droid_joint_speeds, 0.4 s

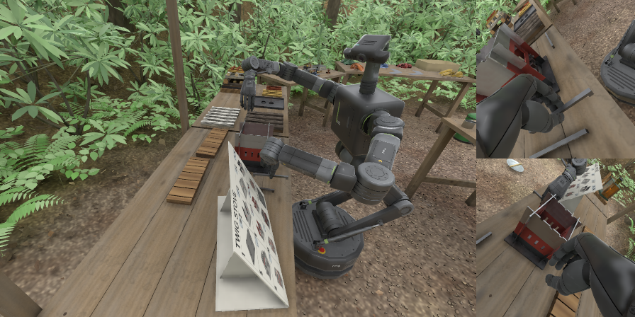R joints 113 41 -91 78 127 -77 -48, 539 -153 218, -1 0 -100, 8 100 0, 15, tips 15 32 125, 21 62 126, 5 61 125, -12 62 121, -28 64 109. L joints 86 57 -78 92 120 -78 -70, 468 226 65, -1 -4 -100, 19 98 -4, 3, tips 15 -38 125, 23 -56 126, 7 -56 126, -10 -42 56, -22 -42 51. Torso joints 206. Base. Camera 653 953 644, -4 -83 -56, -100 3 4

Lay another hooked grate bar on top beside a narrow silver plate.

[-0.02, 0.00, 0.00, 0.00, 0.00, 0.01, -0.01, 0.85, 0.000, 0.000, 0.000, 0.000, 0.000, 0.000, 0.000, 0.000, 0.000, 0.000, 0.000, 0.000, 0.000, 0.000, 0.000, 0.44, -0.07, 0.03, 0.06, 0.03, 0.00, 0.75, 1.00, 0.000, 0.000, 0.000, 0.000, 0.000, 0.000, 0.000, 0.000, 0.000, 0.000, 0.000, 0.000, 0.000, 0.000, 0.000, 0.005, 0.000, 0.000, 0.000]
